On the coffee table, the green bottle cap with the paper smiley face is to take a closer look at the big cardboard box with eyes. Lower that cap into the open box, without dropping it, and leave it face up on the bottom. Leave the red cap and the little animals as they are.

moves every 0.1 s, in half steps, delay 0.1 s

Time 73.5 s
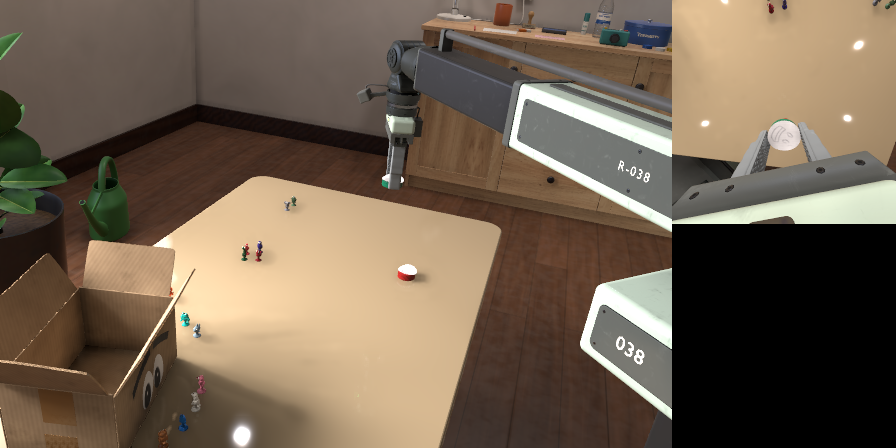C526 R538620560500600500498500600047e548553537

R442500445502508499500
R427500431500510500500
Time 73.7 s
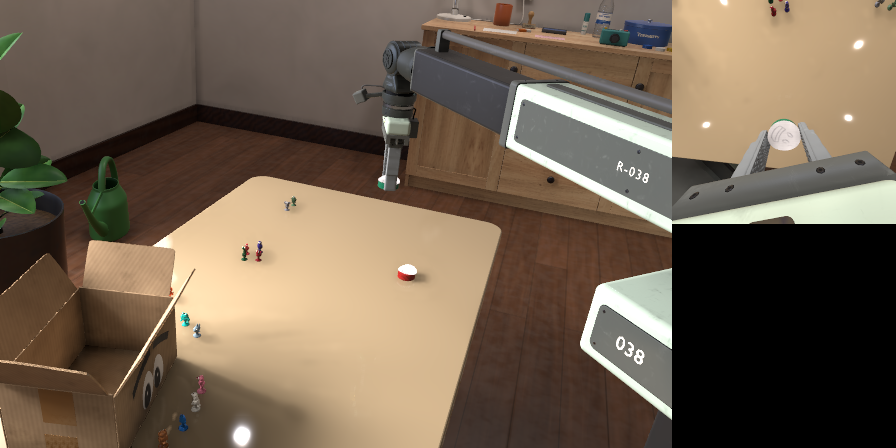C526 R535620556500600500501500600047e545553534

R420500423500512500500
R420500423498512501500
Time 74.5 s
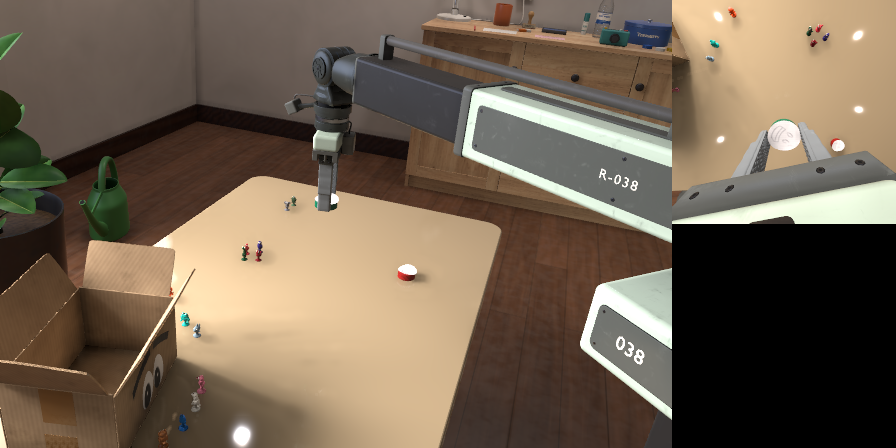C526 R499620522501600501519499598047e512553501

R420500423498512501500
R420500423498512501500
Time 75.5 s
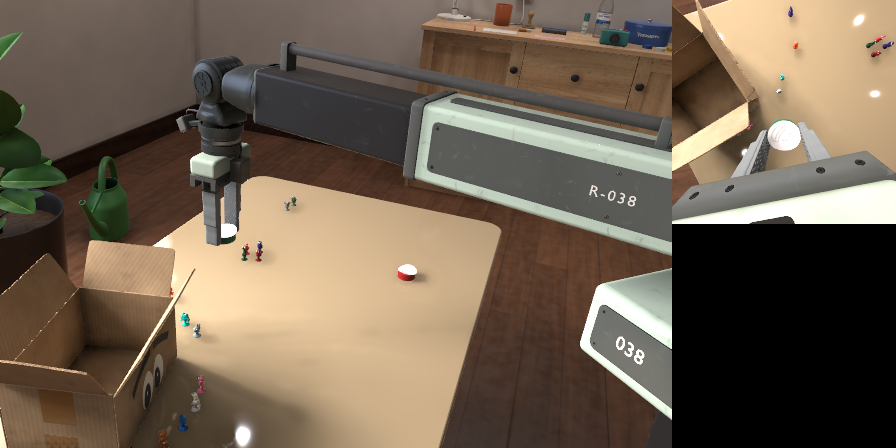C526 R457620483501600500539499592047e478553469

R422500425500510500500
R420500423500512500500
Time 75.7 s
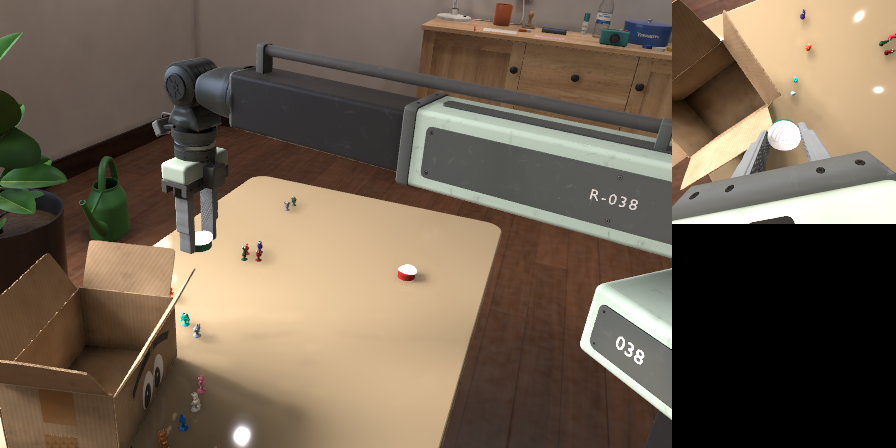C526 R446620472501600500544500590047e466553459

R422500425500512503500
R422500425500512503500
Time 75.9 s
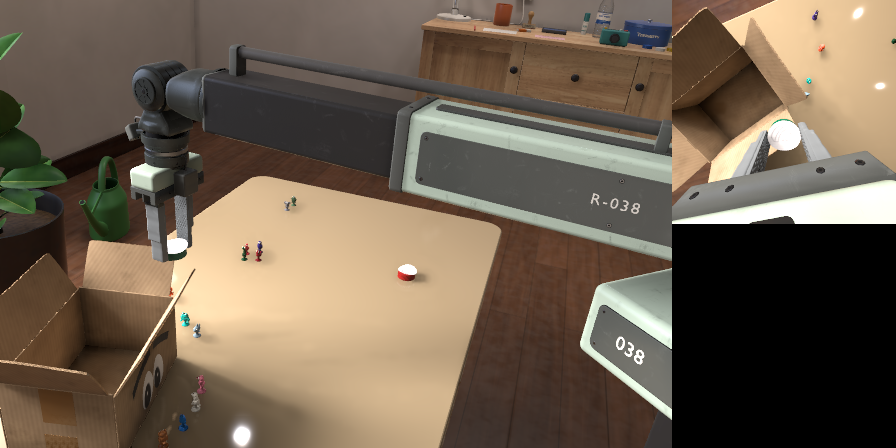C526 R440620466501600500547499588047e461553455

R419500425498512501500
R421500428498510501500
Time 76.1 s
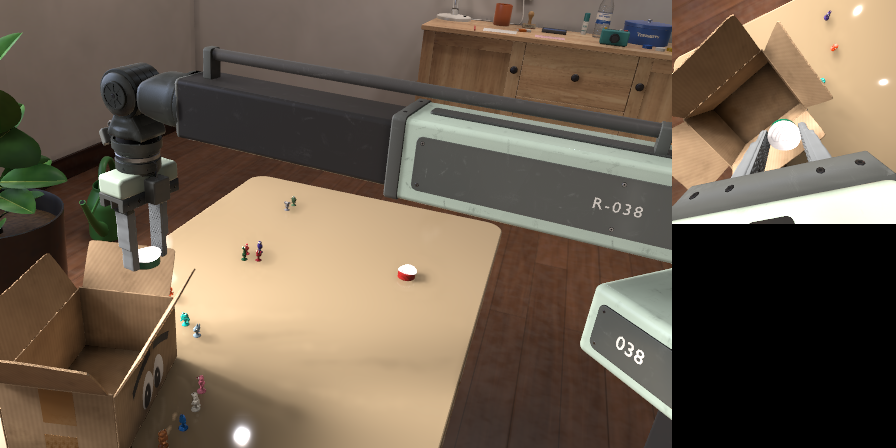C526 R431620458500600501551499586047e454553448

R438500440498508501500
R458500457500506500500
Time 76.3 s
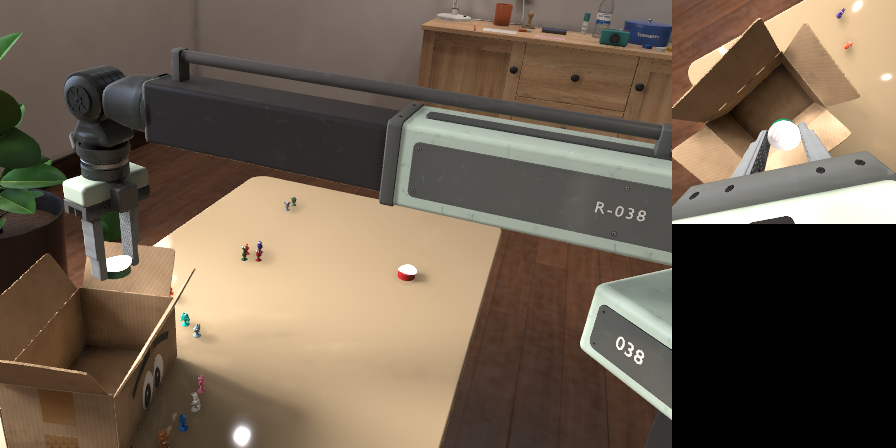C526 R421620448500600500555500583047e443553439

R478500477500504500500
hold
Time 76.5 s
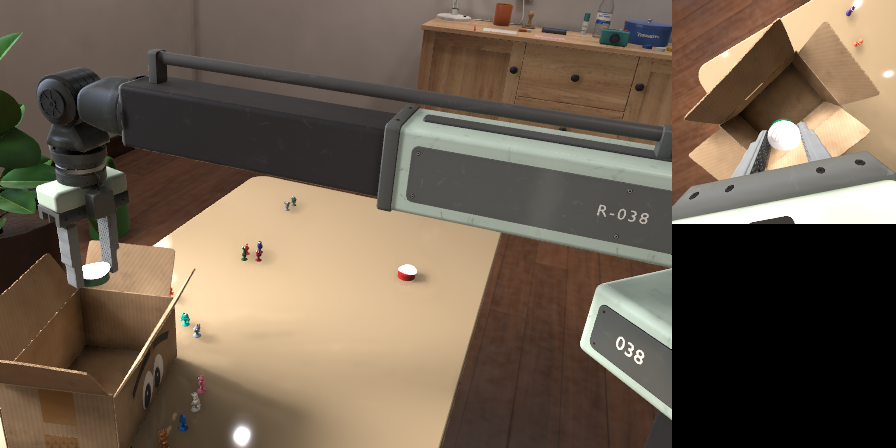C526 R417620445501600500557499582047e441553437

hold
R500500500
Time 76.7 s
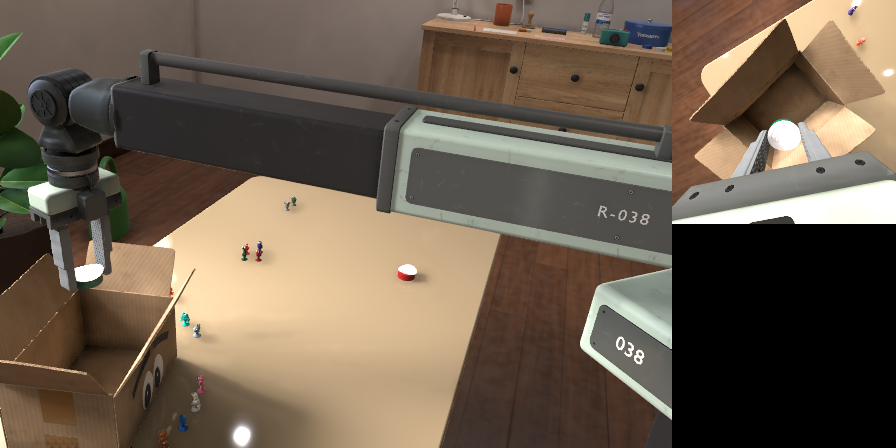C526 R417620444501600500557499582047e440553436

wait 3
R500502500
R500510500e501510502
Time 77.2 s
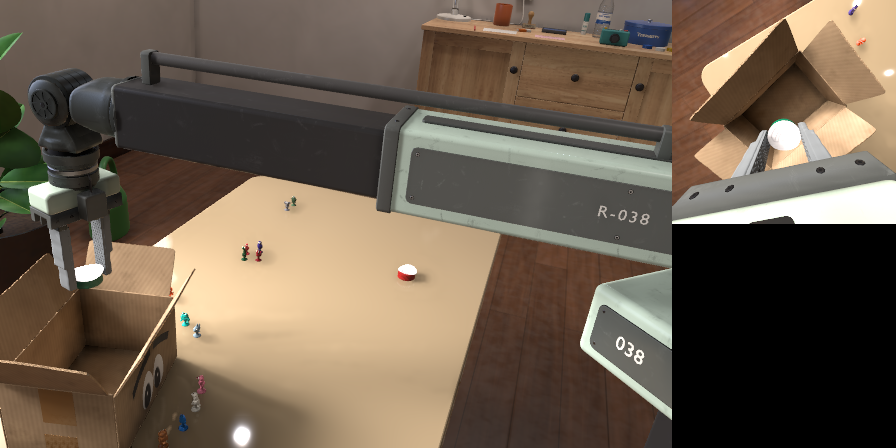C526 R417620444500600500557500582047e440553436

R500520500e501520502
R500530500e501530502
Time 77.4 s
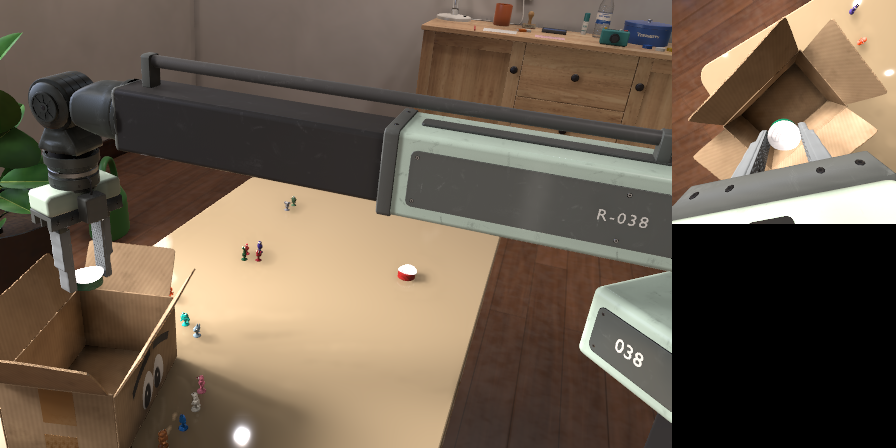C526 R417623444500600500557500582047e440555436

R500540500e501538502
R500548500e501544502
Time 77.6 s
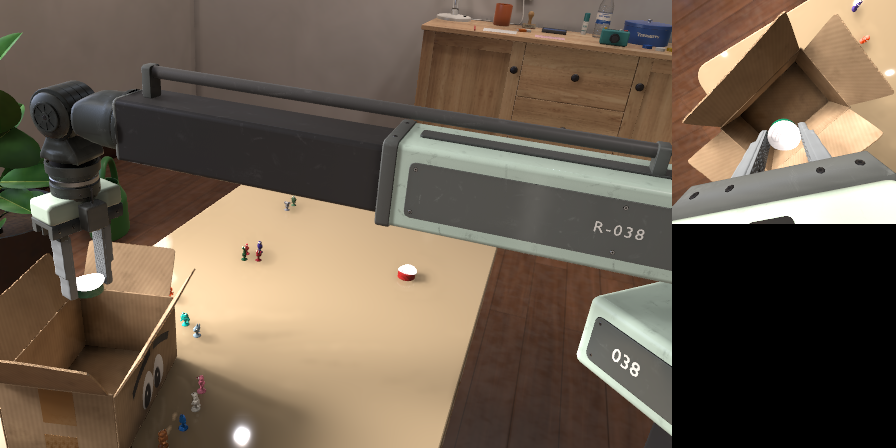C526 R417627444500600500557500582047e440560436

R500556500e501544502
R500556500e501544502
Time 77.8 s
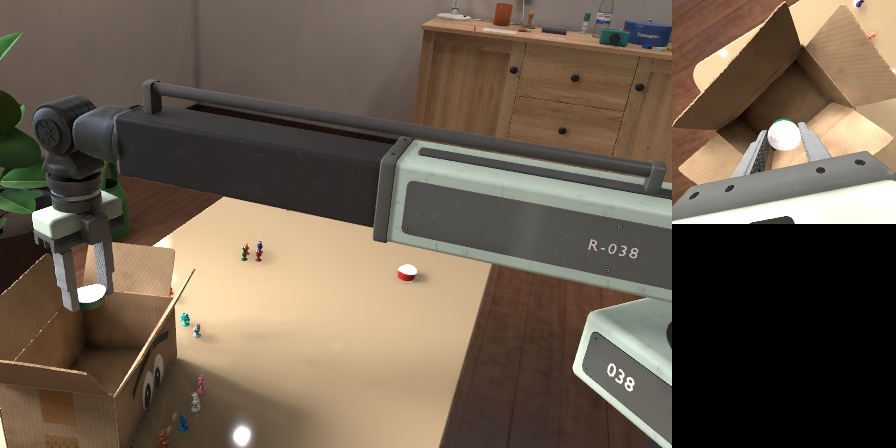C526 R417630444500600500557500582047e440562436

R500556500e501544502
R500558500e501544502
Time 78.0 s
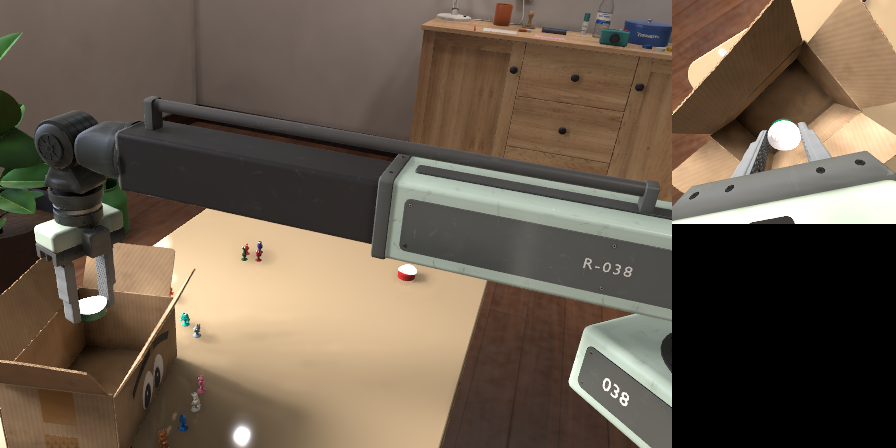C526 R417636444500600500557500582047e440567436

R500558500e501544502
R500556500e501544502
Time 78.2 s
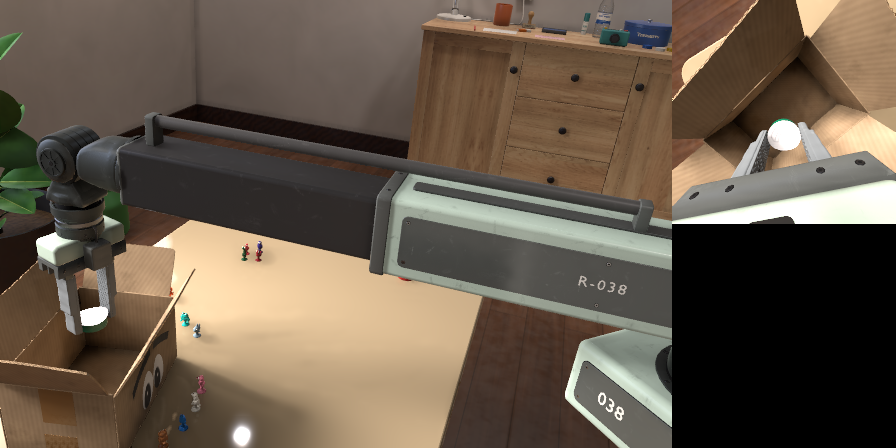C526 R417641444500600500557500582047e440572436

R500556500e500544500
R500556500e500544500
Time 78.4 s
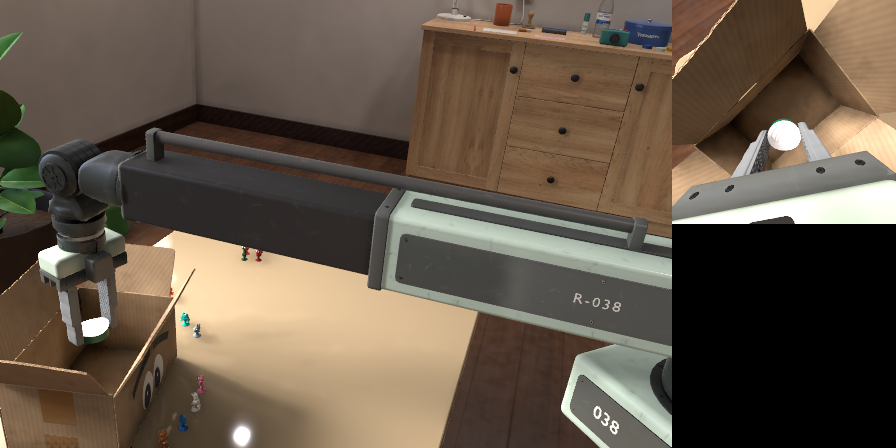C526 R417646444500600500557500582047e440577436

R500558500e500544500
R500556500e501544502
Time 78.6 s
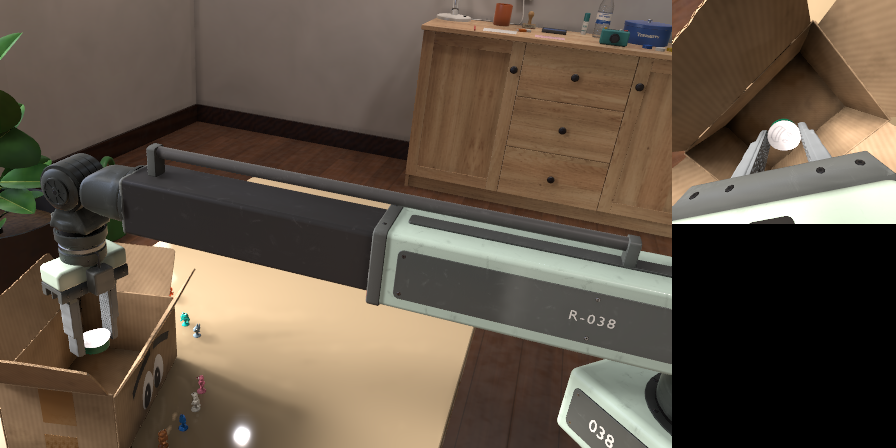C526 R417651444500600500557500582047e440582436

R500558500e501544502
R500558500e501544502
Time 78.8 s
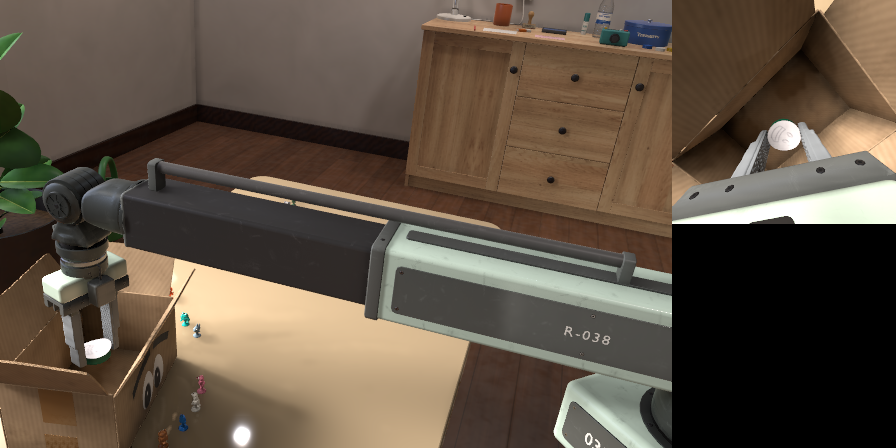C526 R417657444500600500557500582047e440590436

R500556500e500544500
R500556500e500544500
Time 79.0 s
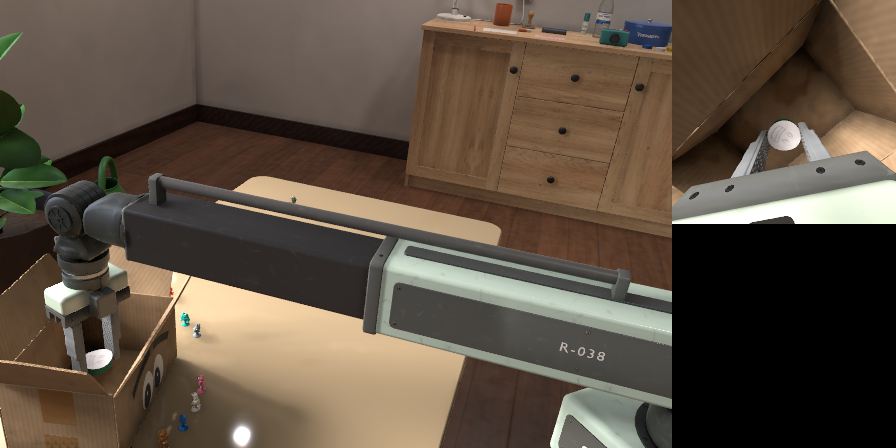C526 R417662444500600500557500582047e440595436

R500556500e500544500
R500554500e500544500
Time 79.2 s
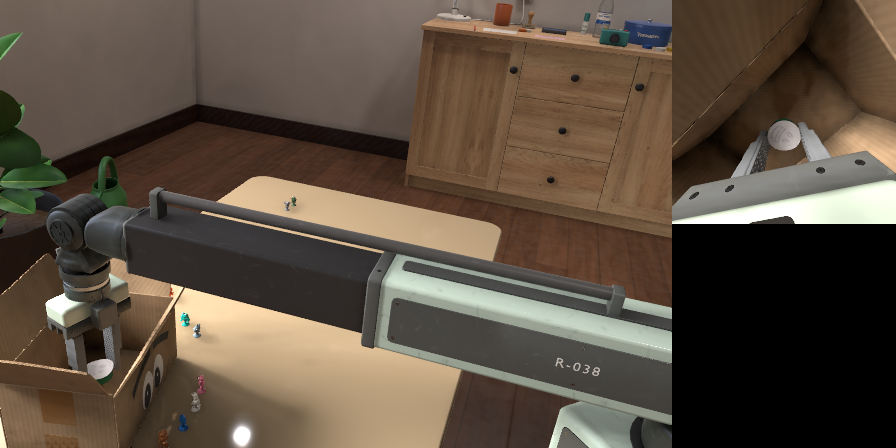C526 R417667444500600500557500582047e440600436

R500548500e500544500
R500538500e500540500
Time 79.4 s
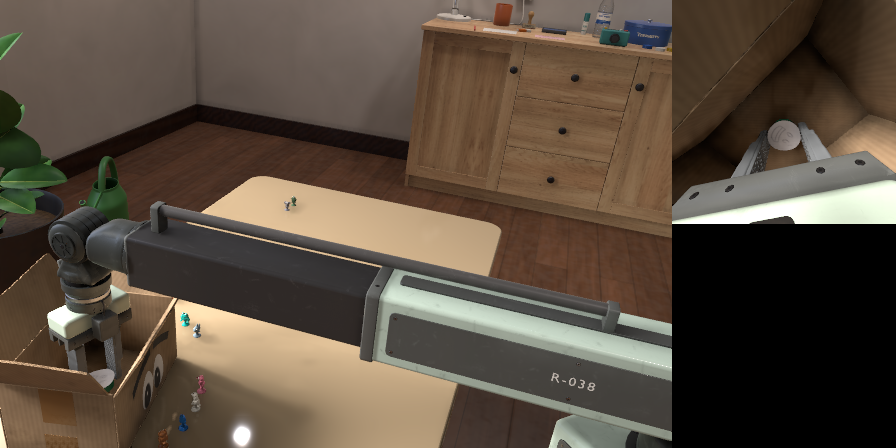C526 R417671444500600500557500582047e440602436

R500524500e500524500
hold
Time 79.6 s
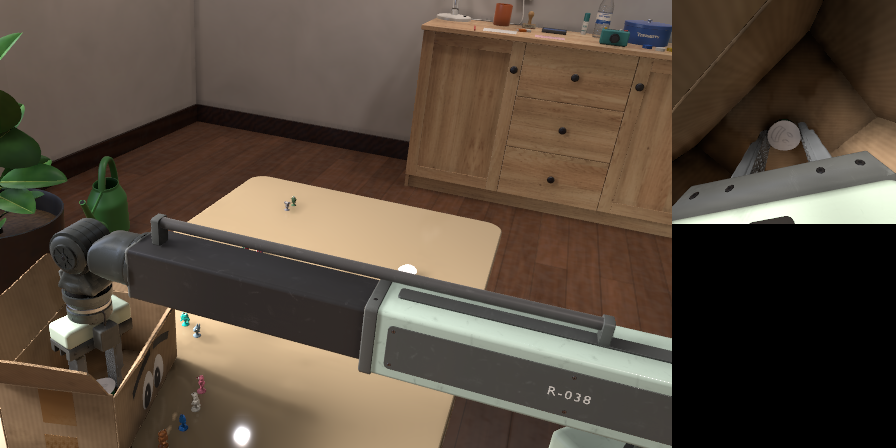C526 R417674444500600500557500582047e440607436

hold
hold
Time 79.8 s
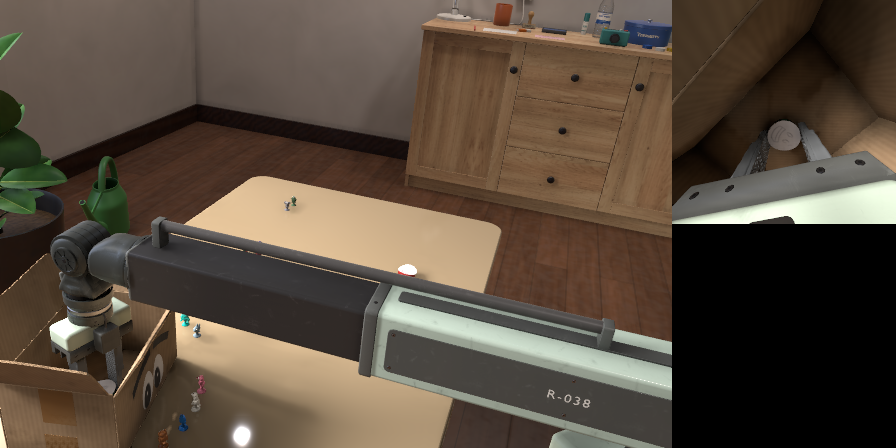C526 R417675444500600500557500582047e440608436

hold
R500500500500500500533
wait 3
